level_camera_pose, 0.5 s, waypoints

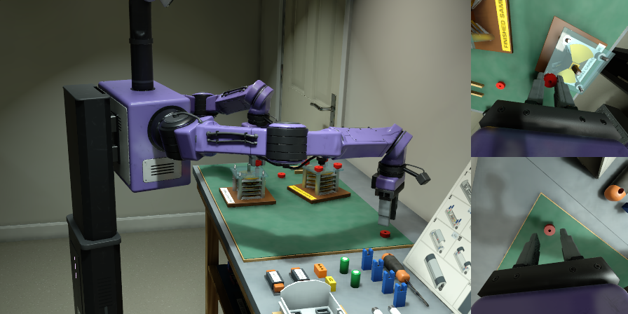R 411 607 1405, 1 100 0, -53 0 -85, 42. L 76 555 1717, 0 100 0, -91 0 -41, 23. Base. Camera 673, 0 30 95, 100 -2 0
R603652601501600500447500415042 L519639679500600500409500459023 B500500500

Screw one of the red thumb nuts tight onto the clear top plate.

L519639679500600500414500449036
